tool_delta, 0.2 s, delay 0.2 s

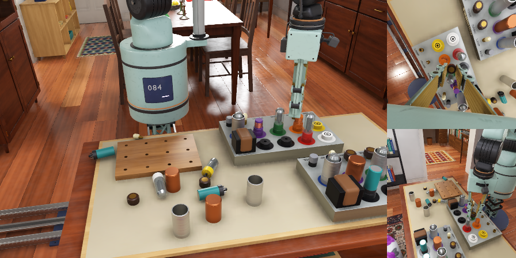R 294 471 892, 0 100 -2, -37 -2 -93, 28. Base. Camera 617, -2 52 86, 100 3 0

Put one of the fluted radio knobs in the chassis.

R496412504502499500491 B500500500
